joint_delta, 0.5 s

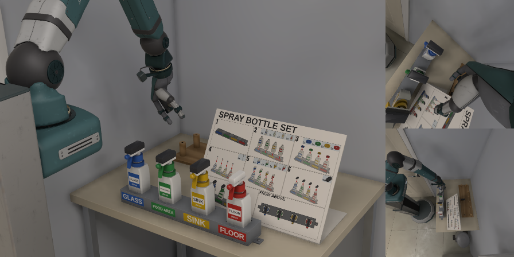R joints -8 40 110 14 -68, 558 41 285, 8 -55 -83, 36 79 -49, 51, tips 15 2 124, 15 92 125, 6 44 74. Torso joints 903. Base. Camera -683 -945 889, 74 55 -38, 58 -81 -4

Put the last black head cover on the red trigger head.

R500502499500501499t500500500i500500500m500500500 B581500500
